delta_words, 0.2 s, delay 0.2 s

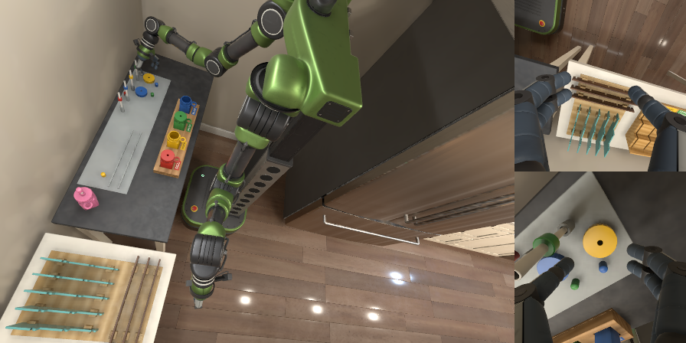R -238 1085 1049, 3 100 4, 60 -5 80, 64, tips 0 -41 145, 12 40 146, -12 41 147. L 98 860 11, 0 100 0, 9 0 -100, 70, tips 0 44 146, 12 -43 147, -12 -43 147. Base. Camera 2012, 30 85 43, 94 -33 0

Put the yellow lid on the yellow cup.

R left 1 down 16 away 2 tipaway 0 open 1t500501500i500500500m500501500 L right 0 open 1t500500500i500500500m500500500 B500500500
